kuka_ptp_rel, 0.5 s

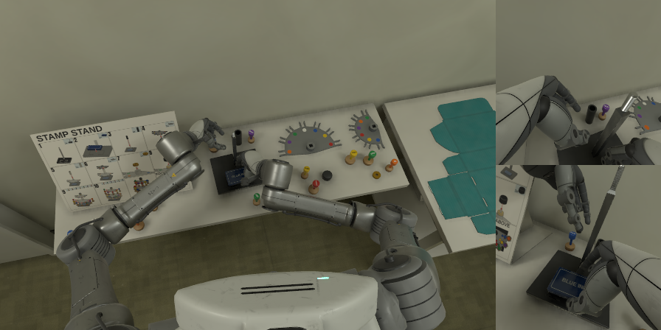R joints 23 33 -55 108 9 -60 76, 576 -72 54, 0 34 -94, 100 1 1, 30, tips 13 19 134, 17 81 136, 7 48 68, -11 47 60. L joints 43 28 -58 92 34 -46 78, 681 -35 130, -10 -60 -80, -99 8 6, 24, tips 14 -23 134, 17 -79 135, 6 -47 80, -11 -44 72. Torso joints 813. Base. Camera 81 28 1144, 43 -11 -90, -25 -97 0

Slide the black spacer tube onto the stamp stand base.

R: PTP_REL {A1 0.00, A2 0.03, A3 0.01, A4 0.07, A5 0.00, A6 -0.04, A7 0.00}
R: GRIP(15.0)
L: PTP_REL {A1 -0.79, A2 -7.66, A3 1.71, A4 -14.58, A5 -3.25, A6 12.14, A7 0.09}
L: GRIP(23.4)
